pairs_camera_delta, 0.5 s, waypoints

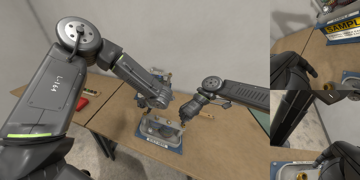R 253 156 447, 0 79 62, -89 29 -36, 17, tips 13 19 105, 12 60 105, 6 36 62, -8 34 55, -18 33 50. L 60 108 508, 0 79 62, 47 55 -70, 17, tips 12 -19 104, 13 -60 105, 5 -37 63, -8 -34 56, -18 -33 50. Base. Camera 577, 0 -79 -62

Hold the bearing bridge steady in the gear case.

R: position x=-2 y=+6 z=+5 rotation rx=-0.1 ry=+0.0 rz=+0.0 thumb thumb_x=+0 thumb_y=+0 thumb_z=+0 index index_x=+0 index_y=+0 index_z=+0 middle middle_x=+0 middle_y=+0 middle_z=-1 ring ring_x=+0 ring_y=+0 ring_z=+0 little little_x=+0 little_y=+0 little_z=+0 | L: position x=+0 y=+8 z=+6 grip=-1 thumb thumb_x=+0 thumb_y=+0 thumb_z=+0 index index_x=+0 index_y=+0 index_z=+0 middle middle_x=+0 middle_y=+0 middle_z=+0 ring ring_x=+0 ring_y=+0 ring_z=+0 little little_x=+0 little_y=+0 little_z=+0
